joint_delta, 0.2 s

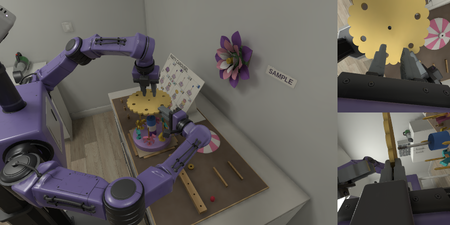R joints 95 48 77 78 33 -88 17, 540 -104 255, -23 97 -1, 0 -1 -100, 7. L joints 126 -9 80 53 -15 -134 -15, 506 -60 330, 13 20 -97, 84 -54 0, 30. Torso joints 741. Camera 280 -686 755, 35 70 -63, 89 -45 -1

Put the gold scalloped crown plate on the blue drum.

R497500500497502497498493
